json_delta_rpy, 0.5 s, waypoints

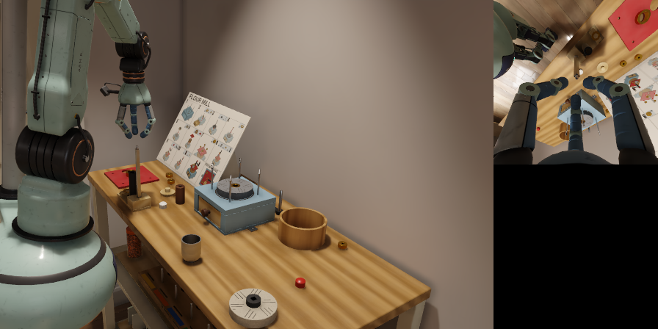R 247 253 246, 0 1 -100, 97 26 0, 27, tips 0 -22 146, 18 11 146, -18 11 146. Base. Camera -203 -941 641, 54 76 -36, 82 -57 5

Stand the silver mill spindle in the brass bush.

{"arm": {"position": {"x": 3.5, "y": 0.9, "z": -60.9}, "rotation": {"roll": 0.1, "pitch": 0.2, "yaw": -1.3}, "thumb": {"thumb_x": 0.0, "thumb_y": -0.1, "thumb_z": -0.1}, "index": {"index_x": 0.4, "index_y": 0.4, "index_z": 0.2}, "middle": {"middle_x": -0.5, "middle_y": 0.3, "middle_z": 0.2}}, "base": {"forward": -0.1, "left": 0.1, "turn_left": 0.0}}
